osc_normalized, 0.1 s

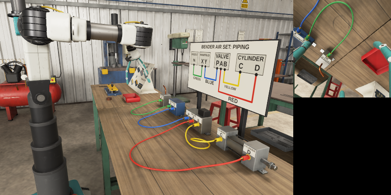R 618 46 205, 33 -1 -94, 3 100 0, 175, tips 0 -97 200, 84 48 200, -84 48 200. Camera -57 -1014 419, 54 80 -27, 83 -56 0

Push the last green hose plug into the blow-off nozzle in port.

done
